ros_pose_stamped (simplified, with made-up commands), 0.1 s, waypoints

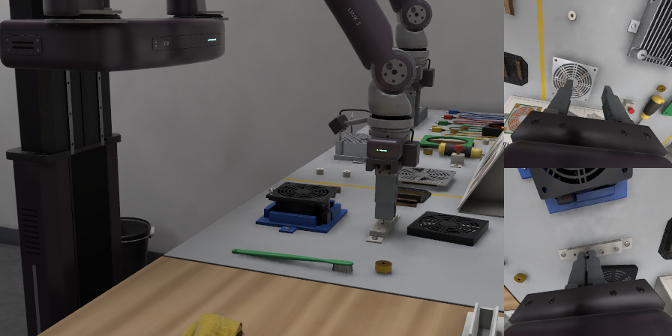R 525 -59 855, 0 0 -100, 1 100 0, 8. L 490 328 936, 1 0 -100, -1 100 0, 55. Base. Camera 722 -1064 1163, -38 89 -23, 92 39 0
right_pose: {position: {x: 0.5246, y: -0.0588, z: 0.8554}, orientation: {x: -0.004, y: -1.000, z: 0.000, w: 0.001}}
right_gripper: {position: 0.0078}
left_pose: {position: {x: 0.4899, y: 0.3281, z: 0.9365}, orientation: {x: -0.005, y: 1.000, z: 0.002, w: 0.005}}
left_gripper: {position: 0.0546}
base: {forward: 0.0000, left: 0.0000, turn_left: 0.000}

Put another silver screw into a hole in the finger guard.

right_pose: {position: {x: 0.5098, y: -0.0543, z: 0.9027}, orientation: {x: -0.006, y: -1.000, z: 0.000, w: 0.002}}
right_gripper: {position: 0.0000}
left_pose: {position: {x: 0.4897, y: 0.3276, z: 0.9368}, orientation: {x: -0.005, y: 1.000, z: 0.002, w: 0.005}}
base: {forward: 0.0002, left: -0.0002, turn_left: 0.000}
